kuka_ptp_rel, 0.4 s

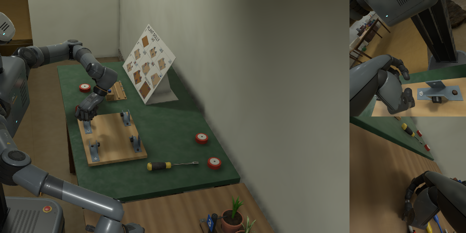R joints 64 76 -79 55 143 -55 -86, 629 -510 801, 17 -6 -98, 57 82 5, 0, tips 17 34 107, 25 55 108, 6 44 66, -13 41 59. L joints 53 65 -44 126 120 -85 -65, 385 96 894, 1 0 -100, 70 71 0, 8, tips 17 -29 108, 25 -64 109, 6 -43 74, -13 -40 67. Torso joints 552. Base. Camera 644 -1416 2022, 7 81 -58, 100 -2 9

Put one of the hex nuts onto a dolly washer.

R: PTP_REL {A1 1.36, A2 2.09, A3 0.08, A4 2.54, A5 -1.00, A6 -0.46, A7 2.01}
L: PTP_REL {A1 -0.08, A2 0.15, A3 0.09, A4 0.16, A5 0.05, A6 0.06, A7 -0.03}
L: GRIP(8.0)
